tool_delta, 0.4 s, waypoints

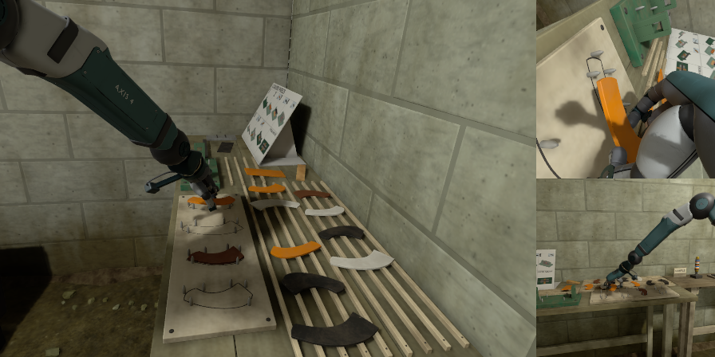R -112 380 736, 47 88 6, -11 -1 99, 16, tips 17 24 106, 17 65 108, 6 46 62. Base. Camera 425, 2 38 92, 100 -5 0

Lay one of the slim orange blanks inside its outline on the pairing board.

R503525503500500500484t499503498i502491496m500500500 B500500500
